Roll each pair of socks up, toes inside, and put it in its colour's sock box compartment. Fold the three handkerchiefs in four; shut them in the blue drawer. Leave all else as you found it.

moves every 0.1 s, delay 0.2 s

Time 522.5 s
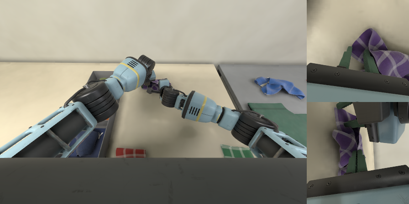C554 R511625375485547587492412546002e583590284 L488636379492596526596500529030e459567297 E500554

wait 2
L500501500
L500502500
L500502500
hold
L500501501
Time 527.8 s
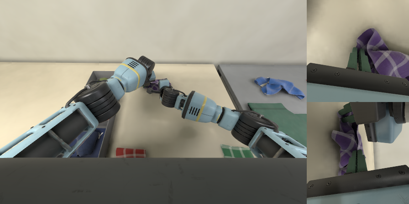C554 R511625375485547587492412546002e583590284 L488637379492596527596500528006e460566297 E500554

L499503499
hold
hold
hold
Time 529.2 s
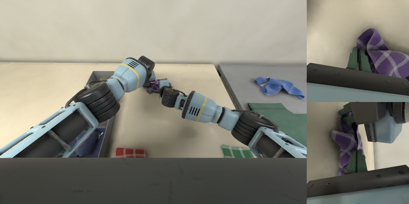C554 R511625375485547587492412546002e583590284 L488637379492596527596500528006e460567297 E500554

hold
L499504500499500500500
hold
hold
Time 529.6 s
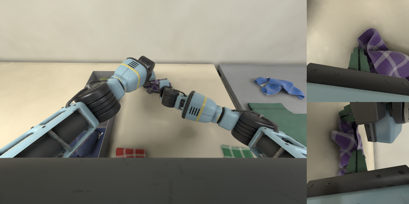C554 R511625375485547587492412546002e583590284 L488637380492596527596499529002e462565297 E500554

hold
hold
R502498500498499500500 L499498498500502500500
R503495499497499500500 L498493496500504500500
R504490499496498500500 L496485495500506500500
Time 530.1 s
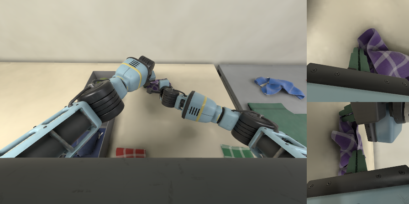C554 R511625375485547587492412546002e583590284 L488637380492596527596500529002e463565297 E500554

R505486497494497501500 L498477492500509500500
R509485496492498501500e515482506 L497475491500513501500
R508486496493498501500e513482506 L496478492500515501500
R507488496493498501500e511485504 L496481494500516501500
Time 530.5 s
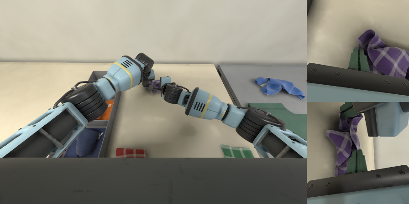C554 R514620374482553583492415553002e588584286 L487630377495596528598500518002e443570299 E500554

R506489496493499501500 L497483495501516501500
R507489497493499501500 L497484496501516501500
R506489497493499501500 L496485496501516502500
R506489497494499501500 L496485496501516502500
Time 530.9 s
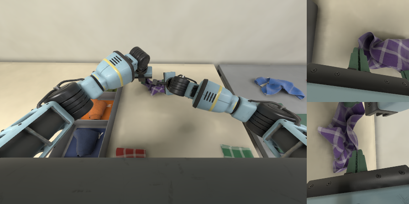C554 R516615372480560577492420560002e592580287 L486623374500596529600501497002e435569300 E500554

R506489497494499501500 L497485496501516501500
R506489497493499502500 L497484496501516501500
R506487496493498502500 L496484495501517501500
R507487495493498502500 L496484494501517501500
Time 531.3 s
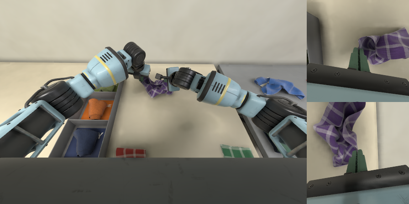C554 R519610371477567570492427568002e596574288 L484615372506595531595504470002e427568300 E500554

R507486495492499502500 L497483494502516501500e484491500
R507486495492499502500 L497482493502516501500
R507485496492499502500 L497482492502516500500
R507485495492499503500 L497483492502516500500
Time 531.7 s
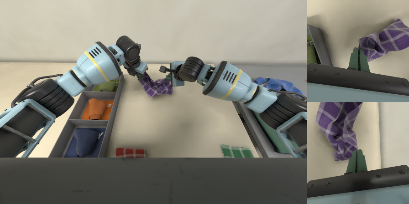C554 R522604368474574562493434575002e599569288 L483608370512594531585507448002e419564300 E500554

R507484495492499503500 L497482492502516500500
R508484494492499503500 L497482491502516500500
R508483494492499503500 L498481491502516500500
R507482494492498503500 L498481491502516500500
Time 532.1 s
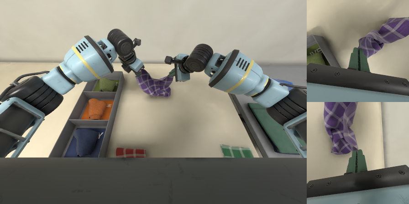C554 R525597366469579553494443582002e601565289 L481600366519593530570509429002e413562299 E500554

R508482494492498502500 L498480491503516500500
R508481494491499502500 L497479491503516500500
R507479494491500503500 L498478491502516500500
R507478494491500504500 L499477492502516499500
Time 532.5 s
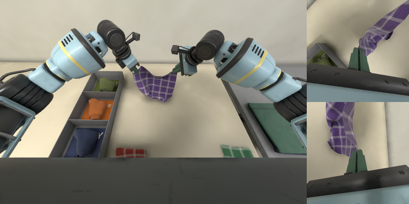C554 R529590363465584542495453588002e603561289 L480592362526592529551512415002e408560298 E500554

R507478493491501504500 L500476492502517498500
R507476493491501504500 L500475491502517498500
R507474493491501504500 L499474491502516498500
R507474493491500504500e501484502 L499473492502516499500
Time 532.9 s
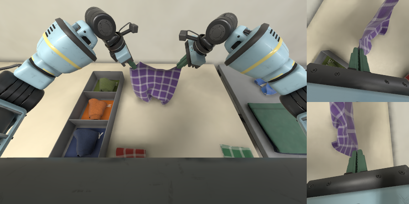C554 R531580360460586531498465594002e604556290 L479581359535591524529514405002e405556297 E500554

R507473493491501504500 L500472492502516499500
R507475493491501503500 L500475493502514499500
R505481494493501502500 L500480494501511499500
R503488497496500501500 L499488496500507499500e498492501
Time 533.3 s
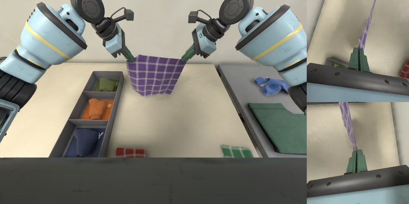C554 R534568357455587520501478597002e604550291 L479570355542589518506517402002e404552298 E500554

hold
R502500500
hold
hold
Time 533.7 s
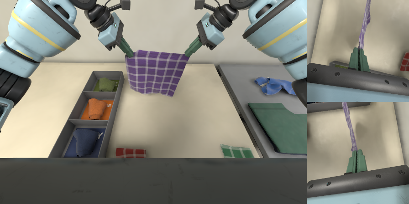C554 R535564355453587515501483599002e603549291 L479565353544588514498517401002e404549298 E500554

hold
hold
hold
R502501501
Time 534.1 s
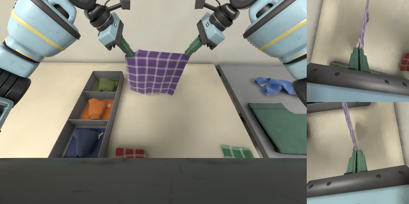C554 R535563355453587516501483598002e603549291 L480565353545588514498517402002e404549298 E500554

hold
hold
hold
hold
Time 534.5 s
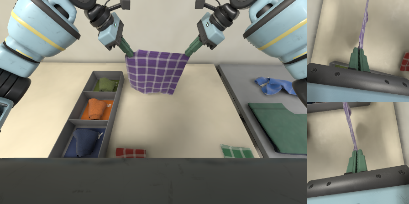C554 R535563355453587516501483598002e603548291 L480565353545588514498517402002e404549298 E500554

hold
hold
hold
hold
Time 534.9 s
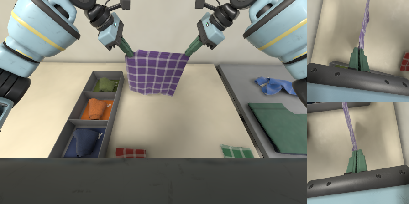C554 R535563355453587516501483598002e603548291 L480565353545588514498517402002e404549298 E500554

hold
hold
hold
hold
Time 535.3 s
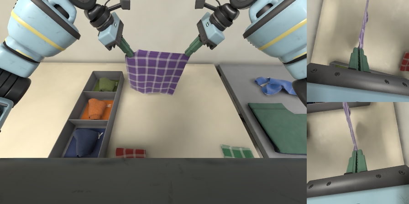C554 R535563355453587516501483598002e603548291 L480565353545588514498517402002e404549298 E500554

hold
hold
hold
hold
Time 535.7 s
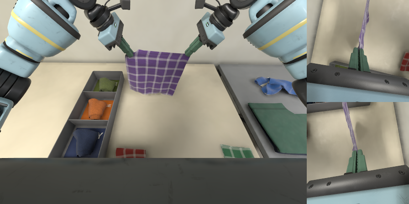C554 R535563355453587516501483598002e603548291 L480565353545588514498517402002e404549298 E500554

hold
hold
hold
hold
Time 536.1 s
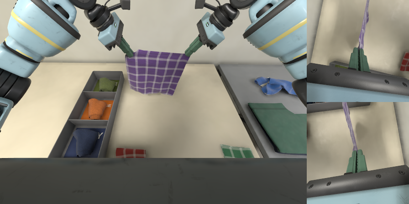C554 R535563355453587516501483598002e603548291 L480565353545588514498517402002e404549298 E500554

hold
R509502505500501499500 L506501505
R516504509 L514502509
R523508511 L521506512
R525512511500501499500 L523509512501499501500
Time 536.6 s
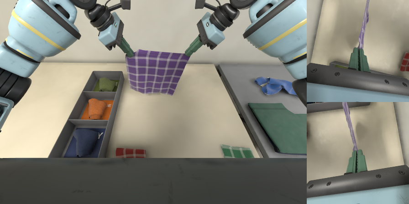C554 R536563356453587516501483599002e604548291 L481565354545588514498517401002e405549298 E500554

R520516508 L518513509
R512519503 L511517503
R507523496501501499500 L506523497
R505526490e515512488 L503527491
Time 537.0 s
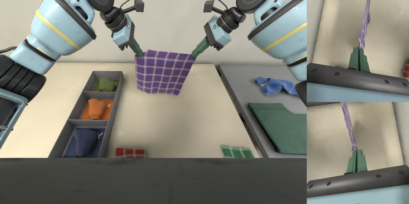C554 R545569360453587516502483599002e606551289 L490569358544589515498518402002e413550301 E500554

R504525484 L502526485
R502522480 L501522481
R501519478501500500500 L499520479501500500500
R500518477 L498520477
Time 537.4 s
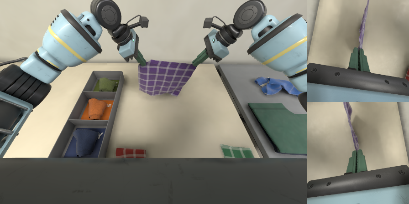C554 R547579355454587517502482598002e613557283 L492579353544588515498518402002e410557299 E500554

R500519477 L498521477501499501500
R500520478501500499500 L499521479
R500521479 L499521480
R500522480 L499522480500500500500e488510491
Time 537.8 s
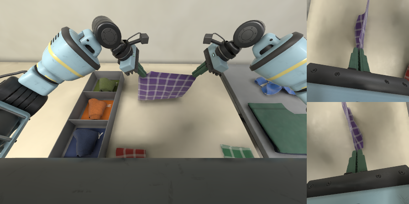C554 R547587346453587518502481598002e619561277 L491587344544588517498520402002e404563295 E500554

R501522480 L499523480
R501521480 L499522481
R500522480501500500500 L499523481
R500522480 L499522480501500500500
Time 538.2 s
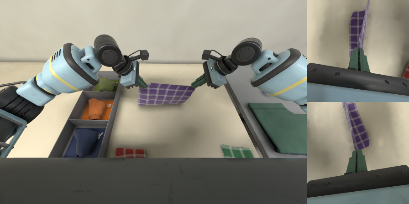C554 R547596337454587519502480598002e623565270 L491596336544588518498520402002e400568292 E500554

R500521479 L499522480
R500521479 L499522480
R500521479 L500522480
R501521479 L500521480
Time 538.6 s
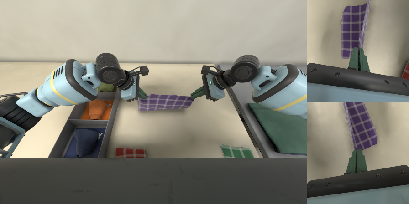C554 R546604330454586519502479598002e626567265 L491604328544588518498521402002e397573288 E500554

R500520479501500500500e508501486 L499520479
R500520479 L499520479501500501500
R500520478 L499520479
R500521478 L500521479
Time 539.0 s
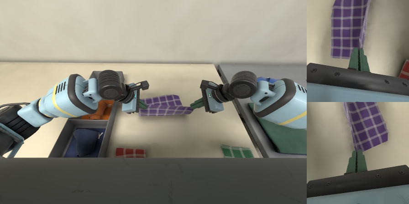C554 R546614321453586520502478598002e630569258 L491614319544588519498521402002e394579283 E500554

R500520479501500499500 L500520479
R501519479 L500519479501500500500
R500519479 L499520479
R500520479501500500500 L499520479501500500500
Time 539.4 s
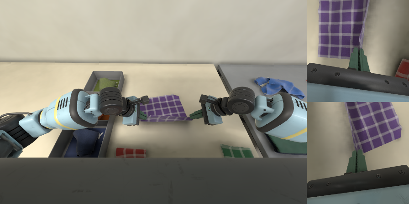C554 R546622313454586521502478597002e632571253 L491622311544588519498522402002e393583280 E500554

R500519479 L499520479501500500500
R501517479501500500500 L500517480501500500500
R501513481 L500513482
R500508486 L500508486
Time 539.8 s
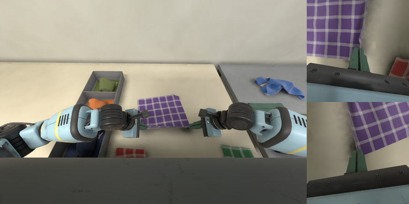C554 R546631303454586522502476597002e634573246 L490631301544587521499524403002e390589273 E500554

R500503493 L499504493
hold
hold
hold
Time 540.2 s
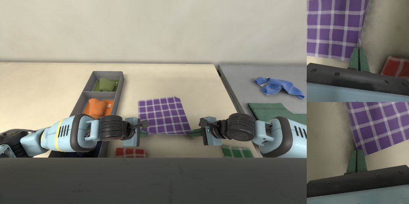C554 R546634298454586522502476597002e635573244 L490634296544587521499524403002e390591271 E500554

hold
R500500497497500500510 L500500497498500500510
R500500494494500500523 L500500494495501500522
R499500494493500500500 L500500493493501500500
R499500495493500500500 L501500495493501500500
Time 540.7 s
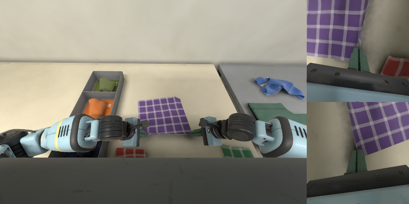C554 R546634297454586520502479598010e635573245 L490634295544588519499522402009e390591271 E500554

R499500496 L501500497495500500500
hold
hold
hold
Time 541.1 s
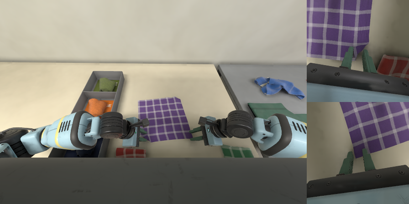C554 R545634295454588513502486599025e635573245 L490634293544589512498514401024e390590272 E500554

R500499494496500500503 L501499494497500500503
R500497488493500500506 L501497488494500499507e499497502
R501490490494500500500 L499490489493500499500
R502482495495500500503 L497482494495499500500
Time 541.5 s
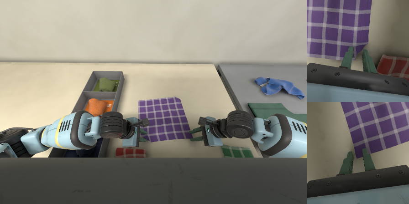C554 R545634294454588511502488599027e635573246 L491634292544589510498512401027e391590272 E500554

R503477498496502499500 L496477499497497501500
R503477499497504498500 L495476502498495502503
R503480501498508496500 L494477506499490503500
R503483502499511495500 L492480511500487504500
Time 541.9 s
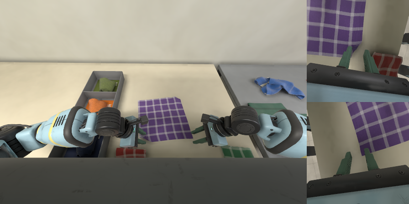C554 R546626291454589505504496600034e636569246 L489626289543590504501504400034e390586275 E500554

R502486501499512494500 L491482516500485505500
R502487501499512494503 L489484520500485505500
R502489501499511494500e497497509 L487486523500485505500
R502492501499511494500 L486488525500486505500
